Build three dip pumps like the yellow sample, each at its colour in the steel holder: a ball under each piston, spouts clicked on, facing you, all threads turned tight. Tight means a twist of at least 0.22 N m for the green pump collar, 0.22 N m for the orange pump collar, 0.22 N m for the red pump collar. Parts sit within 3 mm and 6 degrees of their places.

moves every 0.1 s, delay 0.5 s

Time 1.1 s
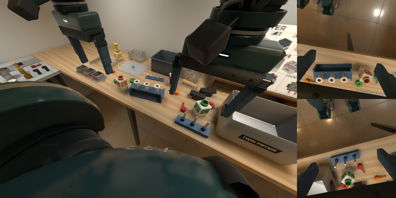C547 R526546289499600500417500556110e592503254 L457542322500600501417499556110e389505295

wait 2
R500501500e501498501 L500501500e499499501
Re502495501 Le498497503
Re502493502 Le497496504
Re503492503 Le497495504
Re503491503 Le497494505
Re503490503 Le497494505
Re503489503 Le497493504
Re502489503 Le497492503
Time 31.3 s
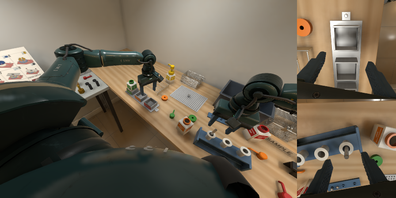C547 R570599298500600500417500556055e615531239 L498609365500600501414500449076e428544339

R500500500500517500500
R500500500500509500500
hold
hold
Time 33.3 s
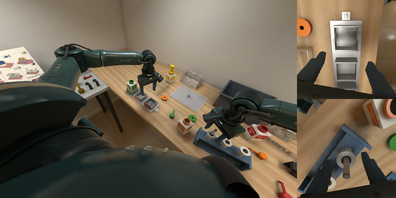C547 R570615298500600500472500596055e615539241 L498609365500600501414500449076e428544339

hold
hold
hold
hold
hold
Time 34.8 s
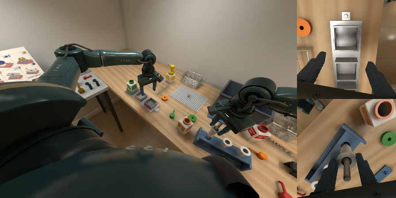C547 R569597299500600500472500596035e614529240 L498609365500600501414500449076e428544340

R476507518
R489505509
R497502503
hold
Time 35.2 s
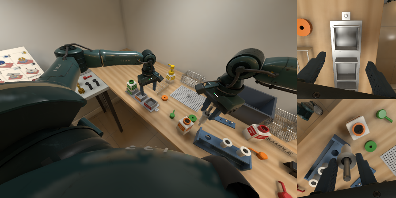C547 R553588311500600499472501596035e603525255 L498609365500600501414500449076e428544339

hold
R500513499
R500524499501500500500
R501523499
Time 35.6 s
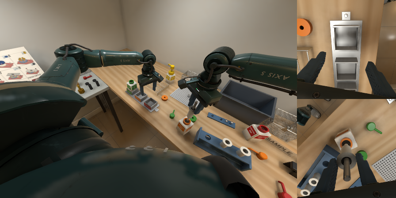C547 R547590316500600500472500596035e597526260 L498609365500600501414500449076e428544339

R501515500
R500511500
R500510500
R500513500
R500516500
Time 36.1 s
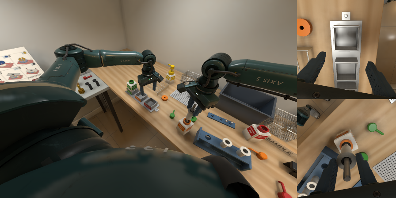C547 R547596316500600500472500596035e597530261 L498609365500600501414500449076e428544339

R500517500
R500518500
R500518500
R500516501
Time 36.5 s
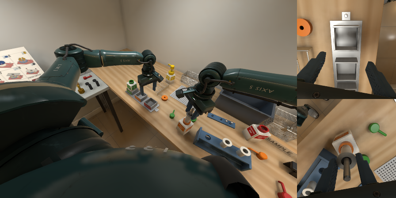C547 R547602316500600500472500596035e597532261 L498609365500600501414500449076e428544339

R500510501
hold
hold
R500500499500500500513
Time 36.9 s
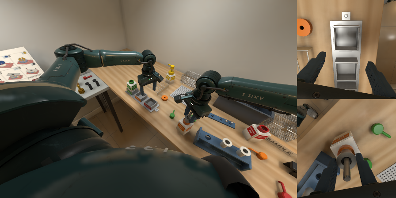C547 R547610316500600500472500596035e597537262 L498609365500600501414500449076e428544339

hold
hold
hold
hold
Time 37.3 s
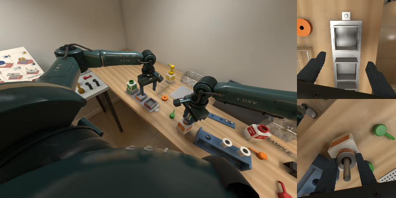C547 R547613316500600501472499596035e597538262 L498609365500600501414500449076e428544339

hold
R509493502500504500500 L509496490
R521487504500510500500 L520491480
R537491506500517500500 L529487472
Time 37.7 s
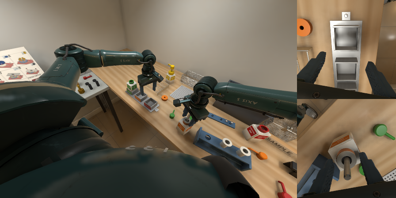C547 R547613316500600501472499596048e597538262 L498609365500600501414500449076e428544339

R549499509500522500483 L534485466
R554506510500524501500 L536484464
R555509510500524501500 L537485464500501500500e533491507
R555511510500525500500e510506490 L537486464e536491506
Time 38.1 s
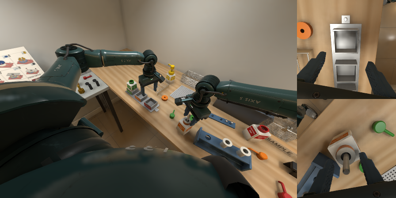C547 R551610316500600500479500598048e599537260 L502608361500600501414500449076e430544340

R555511510500525499500e506505494 L536488464
R555511510500524499500e503508497 L537491463
R554514509500524500500e500510501 L537495463
R552519509500523500500e496514504 L537498464
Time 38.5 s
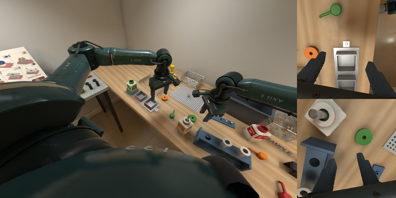C547 R574611320499600500514500599031e605538254 L518600345500600501413501450076e442541343

R546524509500520500500 L535500466500501501500
R534524507500515500500 L527502473
R521519505501510499500 L519503481
R509510503501505499500 L509502490499500499500
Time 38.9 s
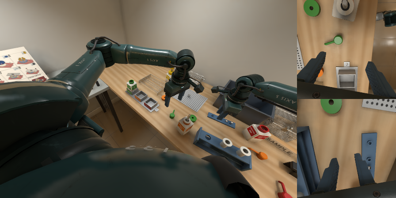C547 R598617324500600499550501587031e607542252 L534597329500600501413501450076e460539343

R503503501
hold
hold
R500502499500503500500 L501512500
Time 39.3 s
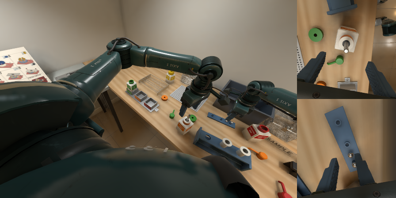C547 R614627326500600499569501572031e602550256 L546597317499600502413500451076e475540340

R500506498500506500500 L501524500
R500515499500505500500 L500529500500499500500
R500521500 L500529500
R500515500 L500529500
